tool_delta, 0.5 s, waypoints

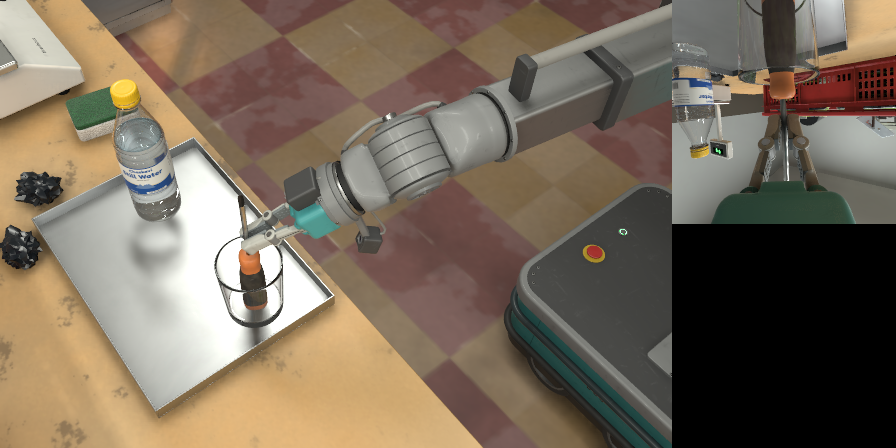R -92 658 483, -85 51 -15, 17 0 -99, 5. Camera 801, 0 79 61, 100 0 0

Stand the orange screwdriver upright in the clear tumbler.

R501500501500501500533
